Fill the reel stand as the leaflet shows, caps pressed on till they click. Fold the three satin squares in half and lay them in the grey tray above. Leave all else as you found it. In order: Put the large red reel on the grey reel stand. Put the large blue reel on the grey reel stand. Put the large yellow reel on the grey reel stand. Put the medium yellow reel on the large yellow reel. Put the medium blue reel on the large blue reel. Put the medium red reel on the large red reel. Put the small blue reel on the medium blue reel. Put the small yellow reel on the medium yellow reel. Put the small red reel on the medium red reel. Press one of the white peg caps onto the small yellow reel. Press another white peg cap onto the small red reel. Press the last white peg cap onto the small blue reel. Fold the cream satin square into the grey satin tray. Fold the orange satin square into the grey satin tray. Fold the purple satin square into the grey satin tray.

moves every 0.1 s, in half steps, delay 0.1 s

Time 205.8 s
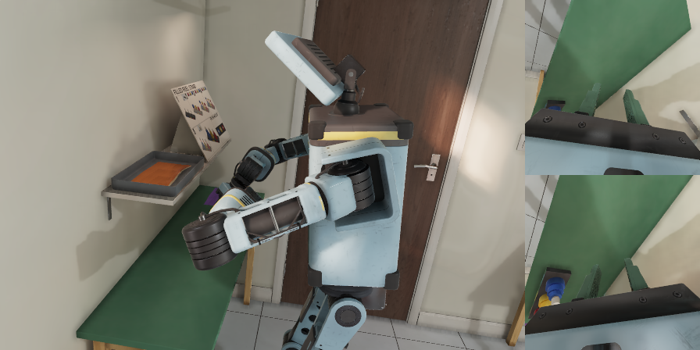C519 R472659566451587500431461440044e527612638 L473658514450582529415459467042e481604424

R498520500490516501500 L500522500504498499500
R498518500492514501500 L502520500504498499500
R498516500492510501500 L500514500504498499503
R498512500494508501500 L500512498502498500500
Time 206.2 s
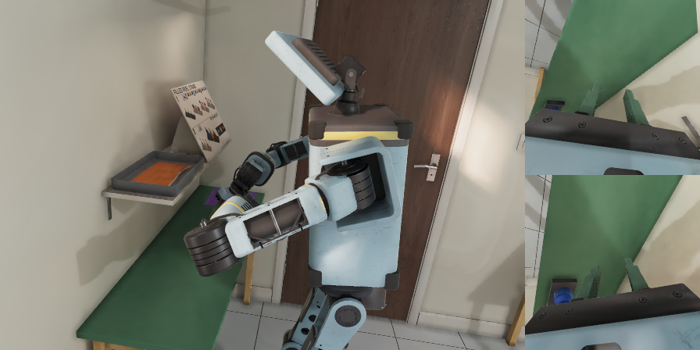C519 R471664566450587499425456451044e529616637 L473663514450581531415461464042e483607423

R500508500496508499500 L500510500502498500500
R500504500
hold
hold
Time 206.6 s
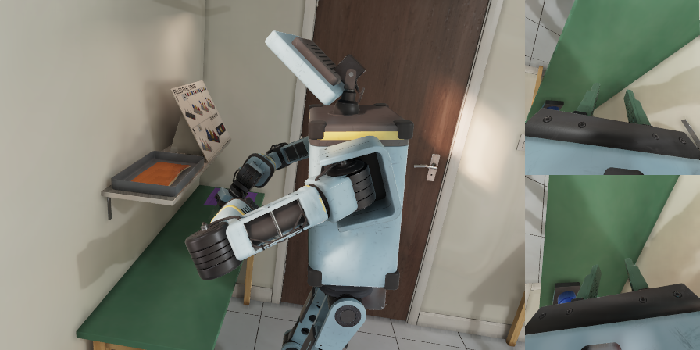C519 R471665566451587499422455455044e530617637 L473664514449581531416461463045e483608423

R500500500
Le513526494
Le531552489
Le541564488
Le543564492
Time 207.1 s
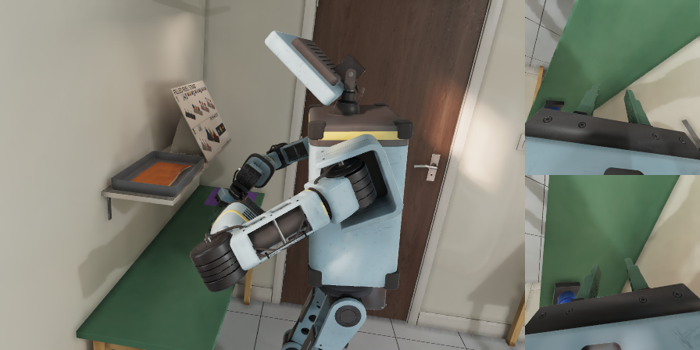C519 R471665566451587499422455455044e530617637 L473664514450581531415462463045e487614421

Le544564495
Le546562499
Le549560505
Le552558508
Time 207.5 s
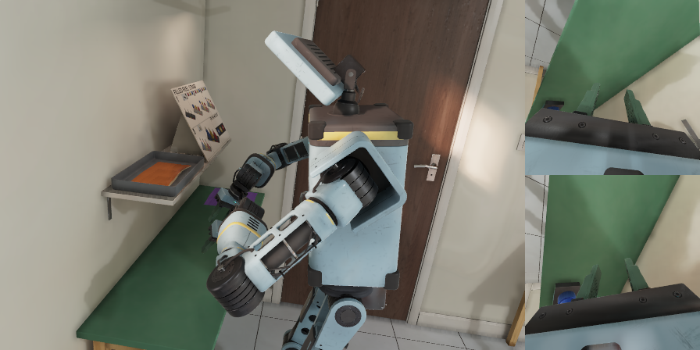C519 R471665566451587499422455455044e530618637 L473664514450581531415462463045e496627420

Le554558512
L500500502500500502500e555556516
Le558554520
Le560550523
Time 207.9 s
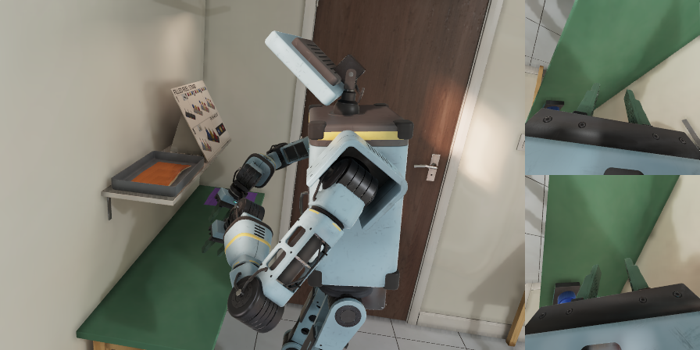C519 R471665566451587499422455455044e530617637 L473664514450581531416461463045e508640423

Le563548529
Le564546535
Le564544539
Le565540543
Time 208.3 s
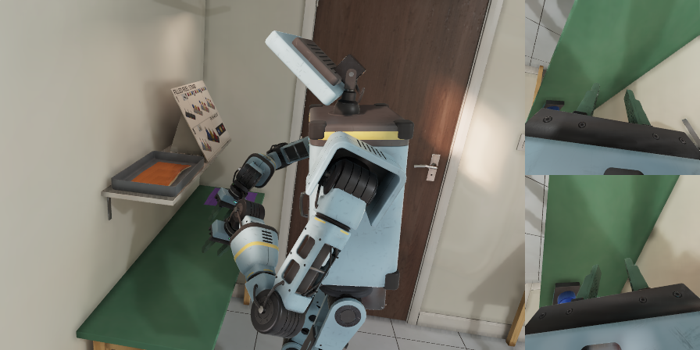C519 R471665566451587499422455455044e530617637 L473664514450581531416461463045e521650429

Le566534549
Le567530553
Le553520543
hold
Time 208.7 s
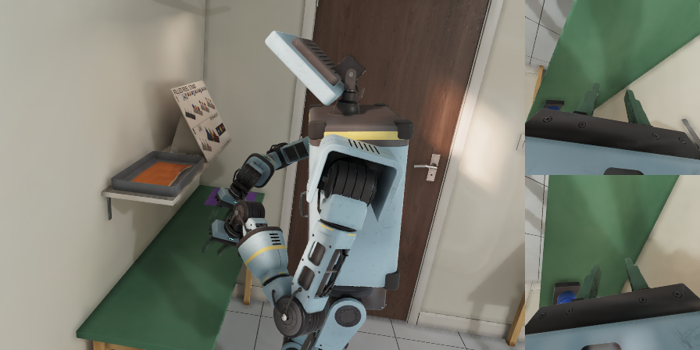C519 R471665566451587499422455455044e530617637 L473664514450581531415462463045e535658439

hold
hold
hold
Re513524494
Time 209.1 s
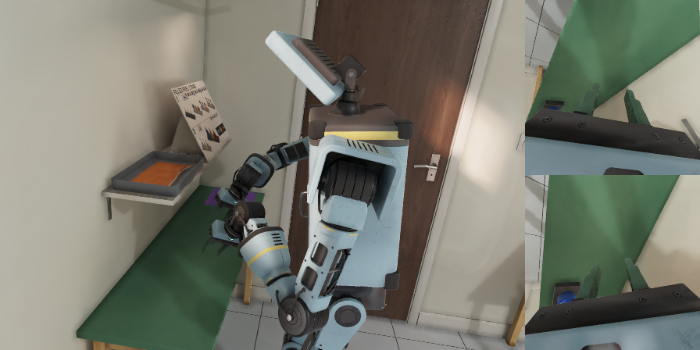C519 R471665566451587499422455455044e530617637 L473664514449580531416461463045e538659441

R500500498e528548486
Re533558479
Re535556475
Re536558472
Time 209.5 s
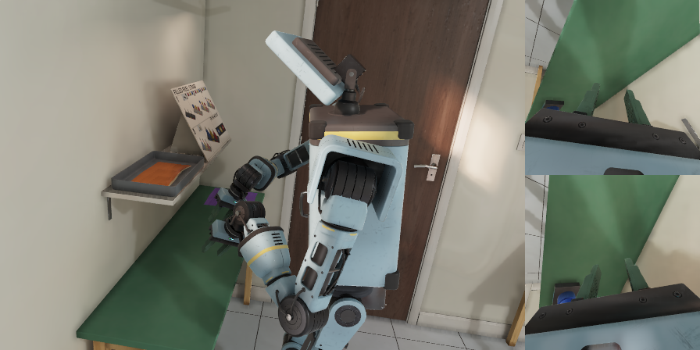C519 R471665566451587499422455455044e535625634 L473664514449580531416461463045e538659441

R500498500500500502500e537556466
R500500500e537558462
Re536556456
R500500500500500500500e535554448
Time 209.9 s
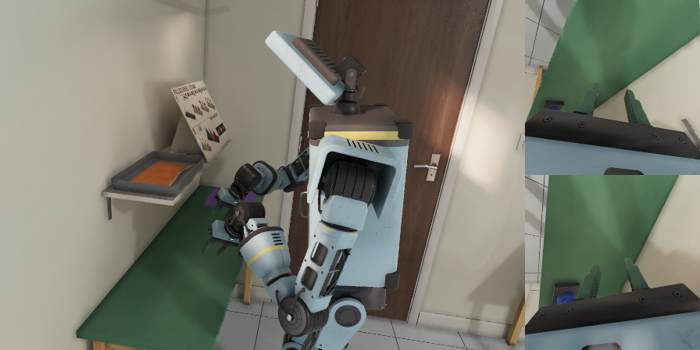C519 R471665566450587499423455455044e542637627 L473665514449581531416461463045e538659441

Re534550444
Re533548438
Re532546432
Re532542427
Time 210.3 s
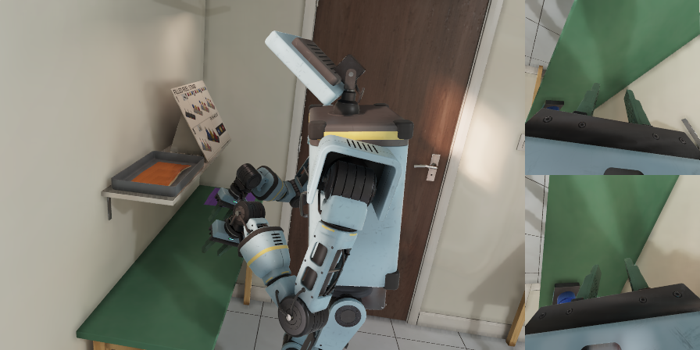C519 R471665566450587498423455455044e550649615 L473664514449580531416461463045e538659441

Re529538423
Re527532421
Re519520440
hold
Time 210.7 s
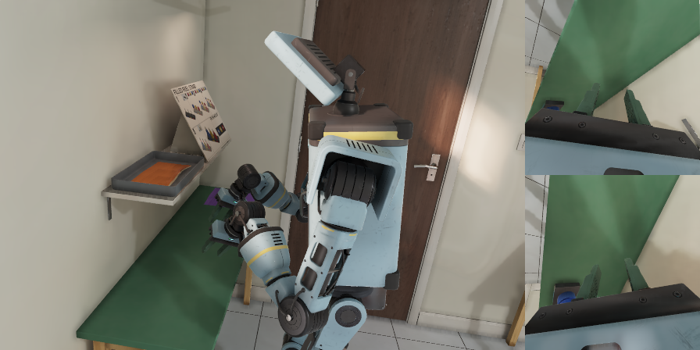C519 R471665566451587498423455455044e556657599 L473664514449580531416461463045e538659441

hold
hold
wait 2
B500499499
B501496498
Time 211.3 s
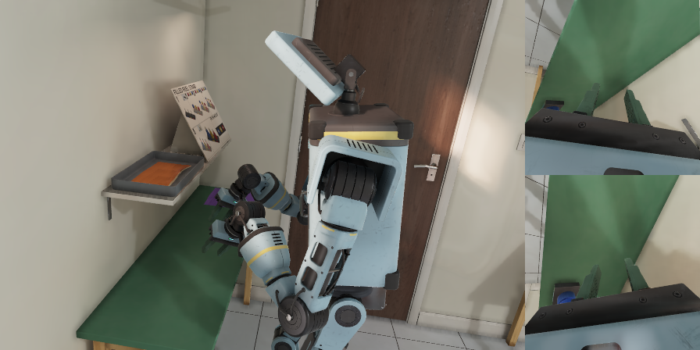C519 R471665566450587499423455455044e558658595 L473664514449580531416461463045e538659441

B502493497
R498500502 B502491496
B503488494
B503485493
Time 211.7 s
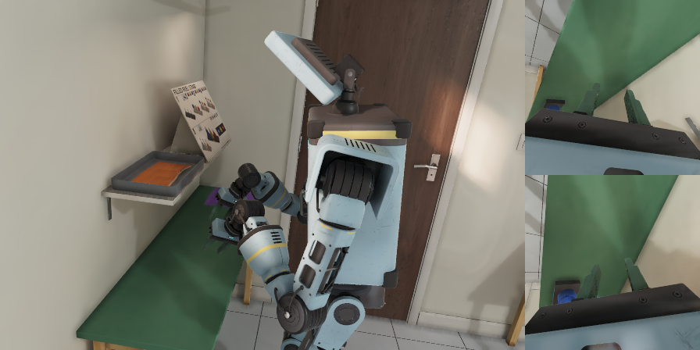C519 R471665570450587499422455456044e558658599 L472664518450580531415461464045e537659446

B504482492
B504479491
B505477489
B506475488
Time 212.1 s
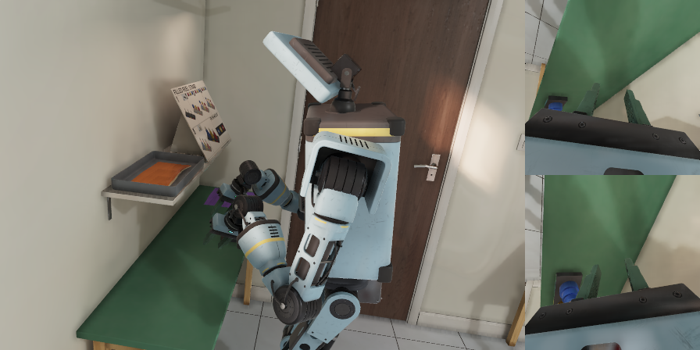C519 R472665579450587500421455458044e559658606 L472664527450580533415461466045e535659453

B506473487
B506470486
B507468485
B507467484
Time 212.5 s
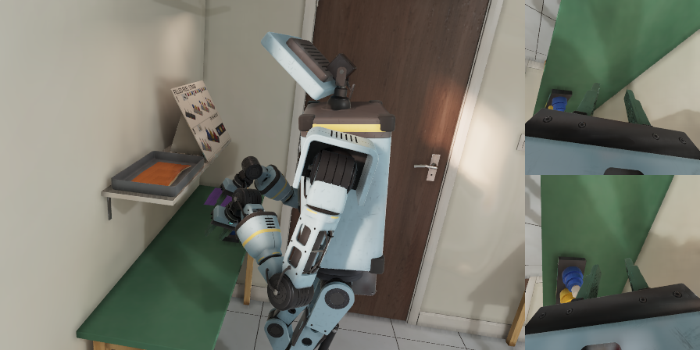C519 R474665595450587502420455461044e562658618 L472664543452580534413461469045e532659466

B507465483
B507464483
B508463483
B508462482
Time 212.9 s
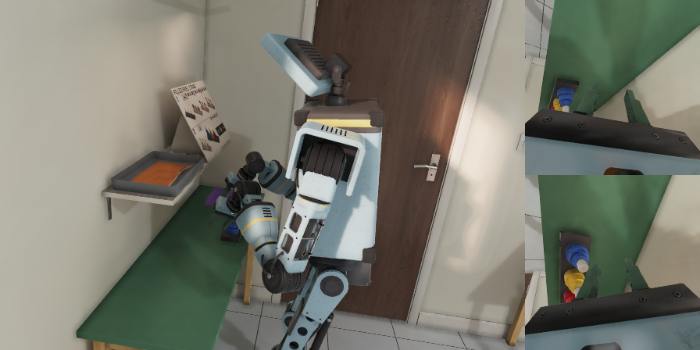C519 R477665617450587505418455465044e567658637 L472664565454580537412461474045e527659487

B508461481
B509460481
B509460481
B508460481
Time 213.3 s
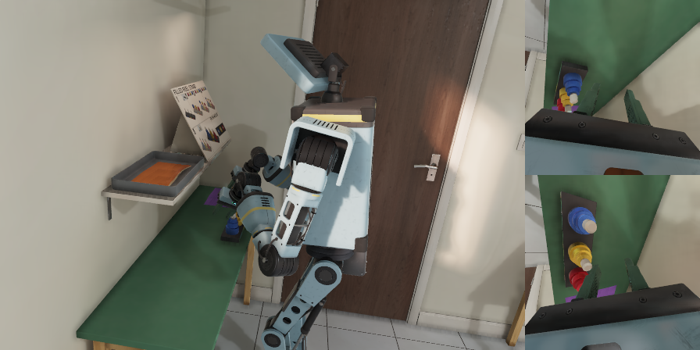C519 R482665637451587507416455469044e572658650 L474664585456580539410461478045e525659502

B508460481
B508461482
B508461482
B508462482
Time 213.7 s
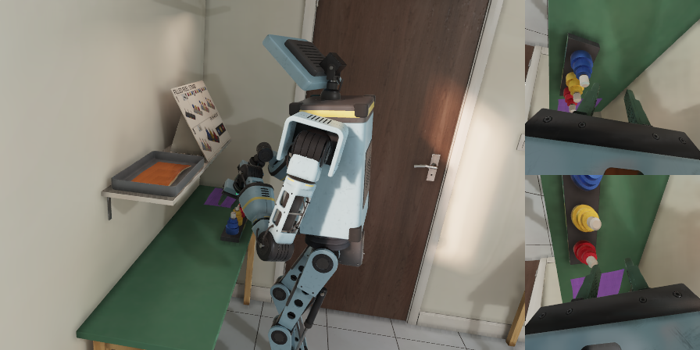C519 R488665659451587510415455474044e578658667 L477664608458580542409461483045e524659522

B508463482
B508464483
B508465484
B507467485
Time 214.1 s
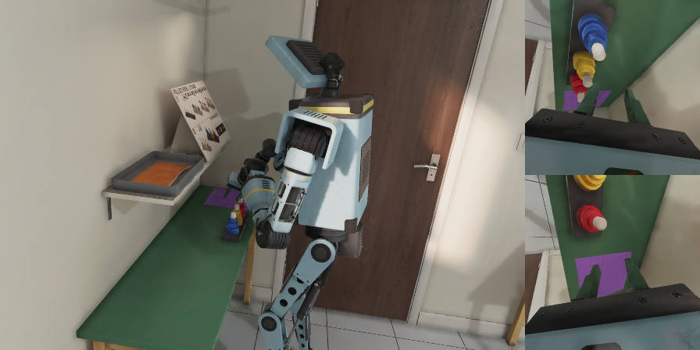C519 R494665680452587513413455479044e585658683 L481664629460580544409461488045e523659541

B506469485
B506471486
B506473487
B505475488
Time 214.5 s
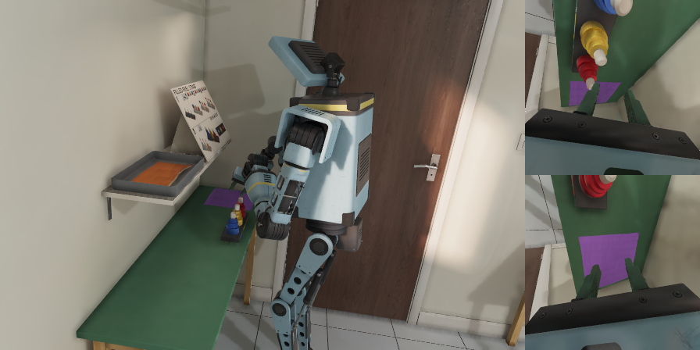C519 R501665697452587515412455483044e592658696 L485664647462580546408461493045e523659557

B505478489
B505480491
B504483492
B503486493
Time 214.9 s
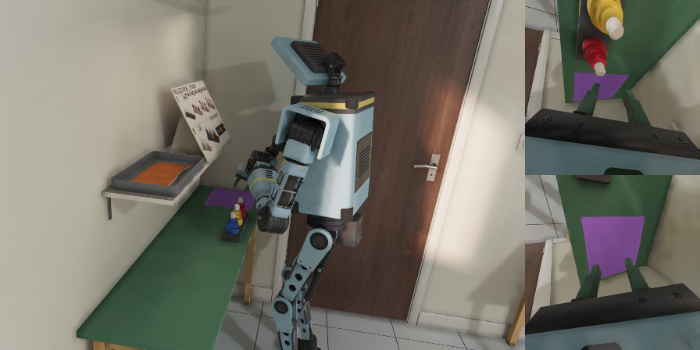C519 R506665709453587517412455486044e597658705 L489664659464580547408461496045e524659568

B502488494
B502491496
B501494498
hold
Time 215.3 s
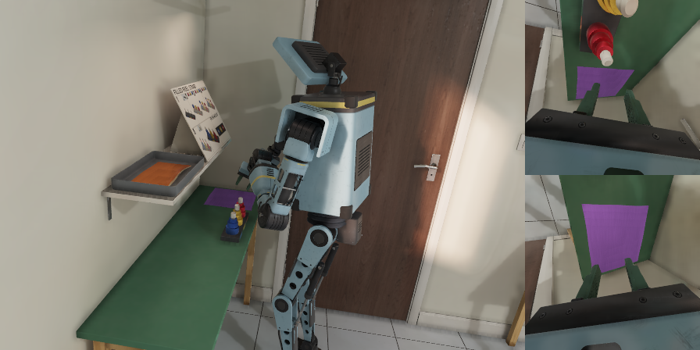C519 R509665715453587517412455487044e600658710 L491664666465580548408461497045e524659574

hold
R498500498
R490504503 L495504505498500500500
R483508511 L490508512496498501500
